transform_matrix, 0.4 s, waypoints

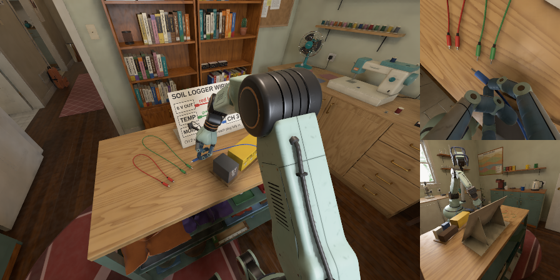R 496 -36 884, -1 38 -92, 0 -92 -38, 12, tips 0 28 101, 6 1 143, -7 1 144. Base. Camera 54 168 1413, 65 -38 -66, -51 -86 0
matrix: 1.000 0.004 -0.009 0.496 0.008 -0.924 0.383 -0.036 -0.007 -0.383 -0.924 0.884; gripper: 0.012; thumb: 0.000 0.028 0.101; index: 0.006 0.001 0.143; middle: -0.007 0.001 0.144
base: 0.000 0.000 0.000

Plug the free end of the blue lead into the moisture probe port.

matrix: 0.997 -0.068 0.020 0.505 -0.071 -0.917 0.392 -0.089 -0.008 -0.393 -0.920 0.925; gripper: 0.000; index: -0.003 0.000 0.138; middle: 0.001 0.001 0.140
